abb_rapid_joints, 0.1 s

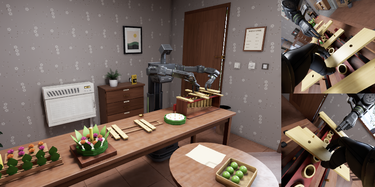R joints 99 18 -107 77 129 -49 -46, 537 43 1013, -1 0 -100, -1 100 0, 35, tips 13 16 104, 20 63 105, 5 64 106, -8 36 47, -18 35 43. L joints 87 56 -88 80 123 -75 -71, 535 260 1015, 0 0 -100, 0 100 0, 35, tips 13 -15 104, 20 -63 106, 5 -63 105, -8 -35 47, -18 -35 43. Torso joints 746. Base. Camera 1786 -1457 1488, -81 53 -25, 55 84 -1
T_ROB_R: MoveAbsJ [99.3,17.8,-107.4,77.4,128.7,-49.2,-46.0], vmax, fine, tool0;
T_ROB_R: g_MoveTo 35.2;
T_ROB_R: Set_thumb [12.7,15.5,104.4];
T_ROB_R: Set_index [20.3,63.2,105.0];
T_ROB_R: Set_middle [5.1,63.5,105.6];
T_ROB_R: Set_ring [-8.1,35.9,47.3];
T_ROB_R: Set_little [-18.1,34.7,42.7];
T_ROB_L: MoveAbsJ [87.3,56.0,-88.2,80.1,123.1,-75.2,-70.7], vmax, fine, tool0;
T_ROB_L: g_MoveTo 35.2;
T_ROB_L: Set_thumb [12.6,-15.4,104.5];
T_ROB_L: Set_index [19.7,-63.3,105.5];
T_ROB_L: Set_middle [4.9,-63.2,105.2];
T_ROB_L: Set_ring [-8.2,-35.4,47.2];
T_ROB_L: Set_little [-18.2,-34.6,43.2];
Set_torso [746.4];
Set_base [0.0,0.0,0.0];

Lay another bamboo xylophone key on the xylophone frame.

T_ROB_R: MoveAbsJ [97.1,16.1,-107.1,75.7,128.6,-49.1,-46.6], vmax, fine, tool0;
T_ROB_R: g_MoveTo 20.7;
T_ROB_R: Set_thumb [14.0,30.6,101.4];
T_ROB_R: Set_index [18.8,54.8,104.1];
T_ROB_R: Set_middle [4.9,56.4,104.0];
T_ROB_R: Set_ring [-8.2,35.6,47.6];
T_ROB_R: Set_little [-17.8,34.2,43.2];
T_ROB_L: MoveAbsJ [85.4,56.7,-88.1,79.2,123.3,-75.3,-73.0], vmax, fine, tool0;
T_ROB_L: g_MoveTo 20.7;
T_ROB_L: Set_thumb [13.1,-30.4,101.5];
T_ROB_L: Set_index [19.0,-55.9,104.4];
T_ROB_L: Set_middle [5.4,-54.8,103.1];
T_ROB_L: Set_ring [-8.3,-35.1,47.2];
T_ROB_L: Set_little [-18.0,-34.7,43.4];
Set_base [0.0,0.1,0.0];
